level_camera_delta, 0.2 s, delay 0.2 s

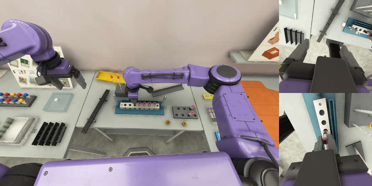R -31 540 311, 0 100 0, 3 0 100, 17. L -300 357 280, 0 100 0, 100 0 5, 94. Base. Head -3 56. Camera 648, 0 83 56, 100 0 0

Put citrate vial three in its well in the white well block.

R500508500500500500495 L500500499 B500500500 E500500
